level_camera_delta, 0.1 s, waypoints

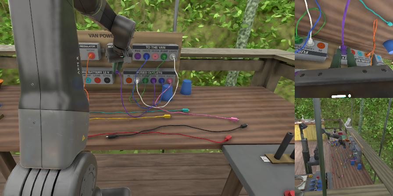R -149 227 742, -28 85 44, -85 0 -53, 13. Base. Camera 443, 1 46 89, 100 -2 0

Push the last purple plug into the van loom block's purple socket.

R539481532501518500487 B500499500
